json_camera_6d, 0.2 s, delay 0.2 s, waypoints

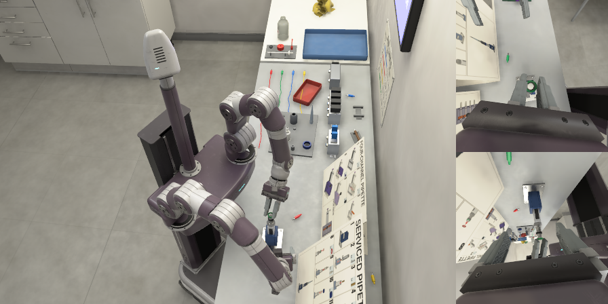R 182 370 1604, 7 -16 98, -99 7 8, 94. L 167 243 1707, -19 94 28, -89 -28 35, 23. Base. Camera 1707, -10 -64 -76
{"right": {"position": [0.182, 0.370, 1.604], "rotation": [0.084, 0.985, 0.152, -0.994, 0.072, 0.083], "gripper": 0.094}, "left": {"position": [0.167, 0.243, 1.707], "rotation": [-0.412, 0.188, -0.891, -0.892, -0.283, 0.353], "gripper": 0.023}, "base": [0.000, 0.000, 0.000]}

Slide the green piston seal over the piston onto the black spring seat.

{"right": {"position": [0.182, 0.369, 1.605], "rotation": [0.084, 0.985, 0.151, -0.994, 0.072, 0.083], "gripper": 0.094}, "left": {"position": [0.168, 0.251, 1.717], "rotation": [-0.413, 0.188, -0.891, -0.892, -0.282, 0.354], "gripper": 0.020}, "base": [0.000, 0.000, 0.000]}
